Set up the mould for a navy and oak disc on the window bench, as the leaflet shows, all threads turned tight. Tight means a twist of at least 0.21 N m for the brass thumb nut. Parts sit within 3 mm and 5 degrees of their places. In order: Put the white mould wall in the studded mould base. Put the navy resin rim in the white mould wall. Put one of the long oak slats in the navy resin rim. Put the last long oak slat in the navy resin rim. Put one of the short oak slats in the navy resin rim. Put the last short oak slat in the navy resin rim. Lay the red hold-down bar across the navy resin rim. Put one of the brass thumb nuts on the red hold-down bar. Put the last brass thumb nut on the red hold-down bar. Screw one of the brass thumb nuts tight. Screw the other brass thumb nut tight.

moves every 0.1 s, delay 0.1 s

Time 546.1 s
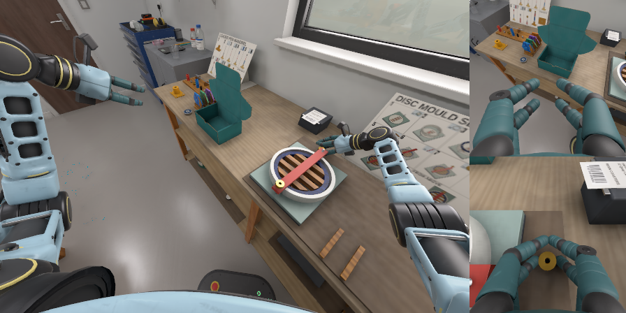C549 R599625374456570556579500562000t519495631i519508630m481519631r481479631e596581271 L426553354535564568589500454024t519520631i519480631m481480631r481520631e394582277

R494433490
R484441474e523502475
R475459459
R472486455
R476505462
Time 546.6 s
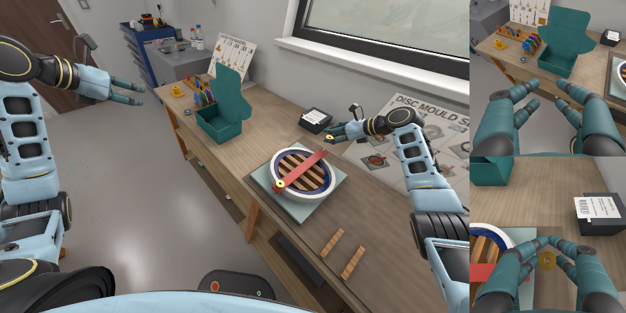C549 R595603368457571557579499561000t519495630i519508630m481520631r481479631e604581264 L426553354535564568589500454024t519520631i519480631m481480631r481520631e394582277

R484512476
hold
hold
hold
hold
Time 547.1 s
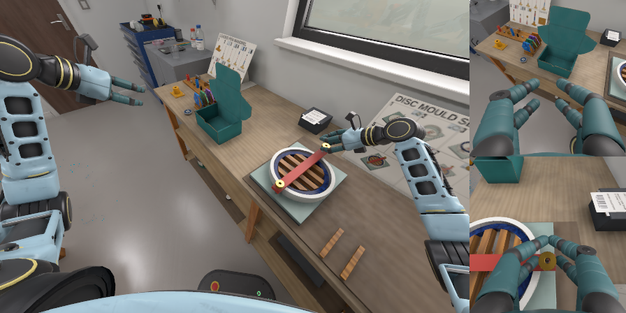C549 R589605359457570556579499562000t519495630i519508630m481520631r481479631e607586254 L426553355535564568589500454024t519520631i519480631m481480631r481520631e394582277

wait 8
R500500499
R500501500499500500500
R500503501
R500504500
R500505499
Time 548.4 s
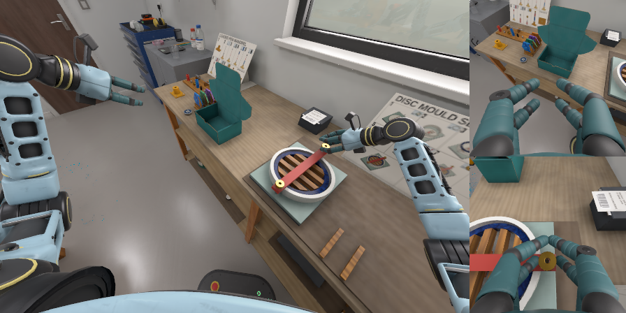C549 R589606359456571555579500562000t519495630i519508630m481520631r481479631e607586254 L426553354535564568589500454024t519520631i519480631m481480631r481520631e394582277

R500506499
R500505499
hold
hold
hold
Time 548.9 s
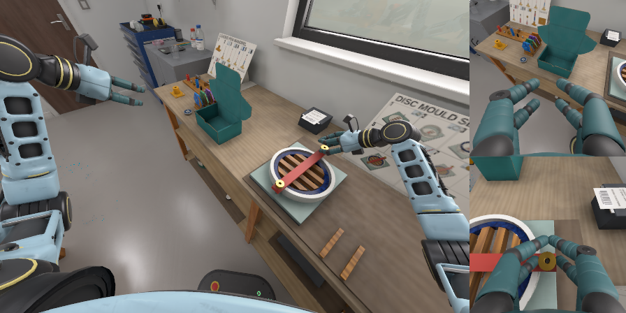C549 R589608359456571555579500562000t519494630i519508630m481519631r481479631e607587254 L426553355535564568589500454024t519520631i519480631m481480631r481520631e394582277

Rm500496499
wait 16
Rt500501499
hold
hold
Ri500497499
hold
hold
hold
hold
R500499499501500500500 L514506494498502501500t500499499i500502499m500502499r500498499e494496496
Rt500496501i500502500m500499500r500502500 L530512489495504502500t500499500i500501500m500501500r500499500e494495497
Rt500486501i500512501m500504500r500498500 L547520483492506502500
R500497499500499499500t500488501i500510501m500499500r500503500 L557524480490508502500e504498507
R500487499501494496500t500491500i500509501m500499500r500503500 L563527478488509502500e506496511
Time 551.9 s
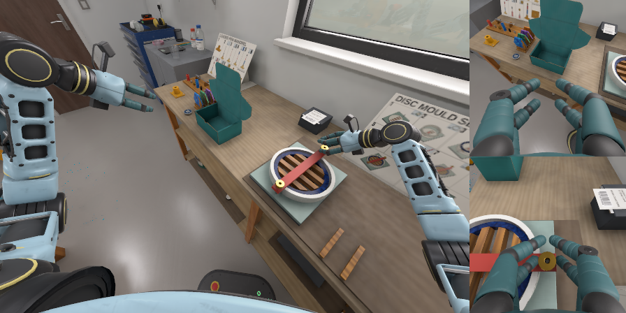C549 R589608359456571556579500562009t519487631i519512631m481521631r481478631e607587254 L436557351536569563587499450022t519519631i519481631m481480631r481519631e393581277

R500476499503488491500r500504500 L565528477487510502500e506492513
R500475499508476481500i500502500r500505500 L565528476485509501500e514495519
R500483498512465473500r500504499 L566528476484509500500e518495522
R500493498514454466500r500501499 L566528476483508500500e524497525
R501498498515448464500r500499500 L567528476483508501500e526494527
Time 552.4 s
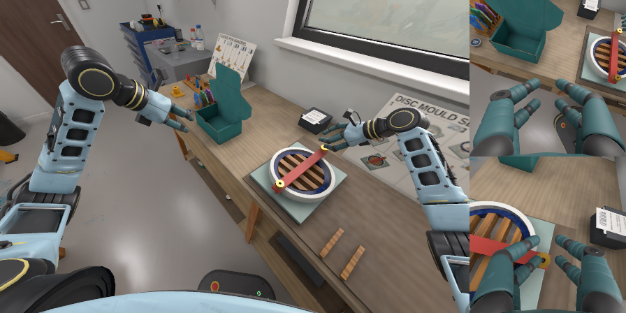C549 R589601359458576550555478580021t519481631i519519631m481519631r481482631e607583258 L463569342541580543580491441022t519519631i519481631m481480631r481519631e396579283

R501499498515444463500r500499500 L566529476482507502500e532494528
R501499498514442464500 L566528476482506504500e536491530
R501499498513440465500 L566528476482504506500e542490530
R500500498511439467500 L567528476483503508500e547487530
R500500498509438469500 L567528476485501510500e554486528
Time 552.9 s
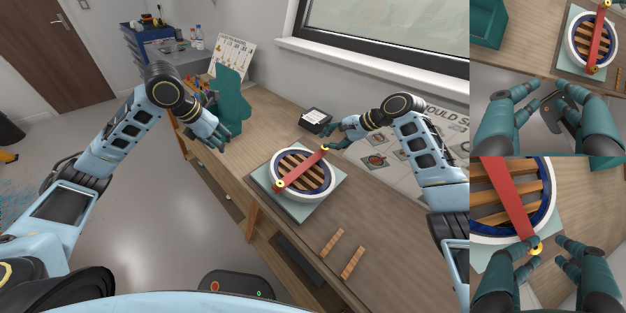C549 R589601358466587535466454582021t519481631i519519631m481519631r481481631e607575264 L490582332539590518576480439022t519519631i519481631m481480631r481519631e409576294

R500500498507437471500 L568528476486500512500e559482526
R499500498505435473500 L567528476489498514500e565480522
R499500498504434474500 L567528476491496516500e572481516
R499499498501434476500 L566528476494494517500
R499499498499434478500 L565527476497493518500
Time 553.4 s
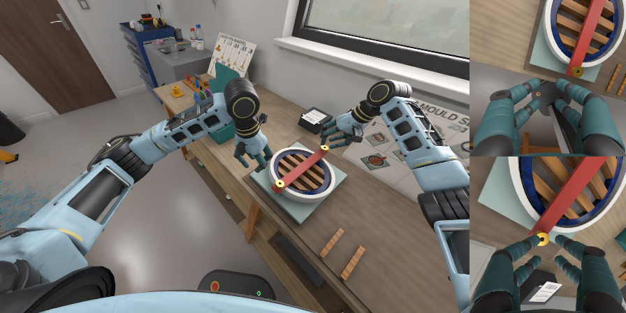C549 R589602357479596517404477513021t519481631i519519631m481519631r481481631e602568272 L517594322520598501581484444022t519519631i519481631m481480631r481519631e434569304

R499499498497438480500 L557524478499492516500
R499500498495443483500 L545519482500493513500
R498500498495454486500 L528511488
R497499498496465490500 L513505493501498503500
R497499498498479494500
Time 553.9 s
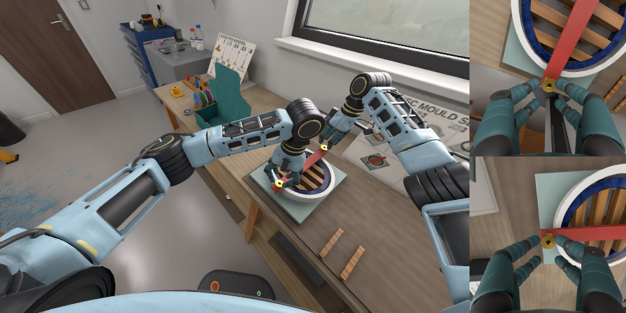C549 R590603357496600502421498438021t519481631i519519631m481519631r481481631e595561280 L536602315500600499588500452022t519519631i519481631m481480631r481519631e461565302

hold
hold
R499499499500499499500
R499499499
hold
